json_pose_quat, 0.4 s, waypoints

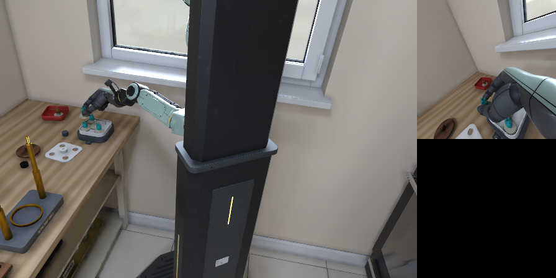R 526 286 146, 11 81 -58, 99 -13 0, 4, tips 20 40 148, 22 73 150, 8 54 76, -14 52 68. Base. Camera -738 393 841, 73 -39 -56, -43 -90 8
{"arm": {"position": [0.526, 0.286, 0.146], "rotation": [0.302, -0.671, -0.585, -0.342], "gripper": 0.004, "thumb": [0.020, 0.040, 0.148], "index": [0.022, 0.073, 0.150], "middle": [0.008, 0.054, 0.076], "ring": [-0.014, 0.052, 0.068]}, "base": [0.000, 0.000, 0.000]}

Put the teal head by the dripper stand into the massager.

{"arm": {"position": [0.565, 0.208, 0.113], "rotation": [0.297, -0.675, -0.582, -0.343], "gripper": 0.000, "thumb": [0.023, 0.055, 0.144], "index": [0.023, 0.058, 0.145], "middle": [0.008, 0.053, 0.077], "ring": [-0.014, 0.051, 0.068]}, "base": [0.000, 0.000, 0.001]}
